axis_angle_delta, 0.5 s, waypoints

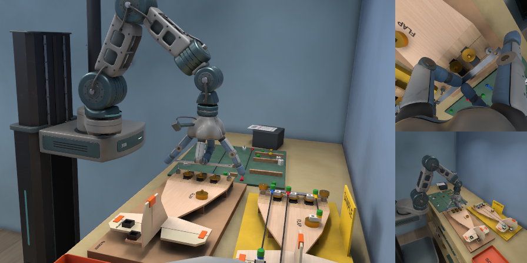R 496 -97 879, -1 0 -100, -7 100 0, 4, tips 0 -11 128, 115 0 146, 0 12 128, -109 0 149. Base. Camera 848 -1126 1254, -34 91 -24, 93 35 4

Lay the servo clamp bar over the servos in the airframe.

position: 0.0 0.1 -0.7; rotation: -0.17 0.96 -0.22 2.3; gripper: 0.0; thumb: 0.0 0.1 -0.1; index: 0.0 0.0 0.0; middle: 0.0 -0.2 -0.2; ring: 0.0 0.0 0.0
